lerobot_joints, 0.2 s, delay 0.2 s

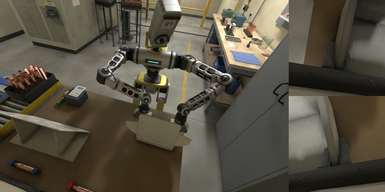R joints 90 12 -110 99 60 -74 102, 465 -5 845, 43 -4 -90, -11 -99 0, 10. L joints 99 50 -123 109 62 -50 65, 493 223 844, 42 -5 -91, -11 -99 0, 9. Torso joints 386. Base. Camera 956 59 1630, -71 -8 -70, -18 98 7
{"right_j1.pos": 89.7, "right_j2.pos": 11.8, "right_j3.pos": -110.0, "right_j4.pos": 98.7, "right_j5.pos": 59.7, "right_j6.pos": -73.7, "right_j7.pos": 102.5, "right_grip.pos": 9, "left_j1.pos": 99.0, "left_j2.pos": 50.2, "left_j3.pos": -122.9, "left_j4.pos": 108.8, "left_j5.pos": 62.2, "left_j6.pos": -50.2, "left_j7.pos": 65.1, "left_grip.pos": 8, "t1.pos": 385.8, "forward.pos": 0.0, "left.pos": 0.0, "turn_left.pos": 0.0}

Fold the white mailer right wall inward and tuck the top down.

{"right_j1.pos": 90.1, "right_j2.pos": 12.1, "right_j3.pos": -109.5, "right_j4.pos": 98.6, "right_j5.pos": 61.1, "right_j6.pos": -74.2, "right_j7.pos": 101.1, "right_grip.pos": 4, "left_j1.pos": 97.8, "left_j2.pos": 50.2, "left_j3.pos": -123.4, "left_j4.pos": 108.3, "left_j5.pos": 60.2, "left_j6.pos": -49.1, "left_j7.pos": 66.2, "left_grip.pos": 6, "t1.pos": 385.4, "forward.pos": 0.0, "left.pos": -0.1, "turn_left.pos": 0.0}
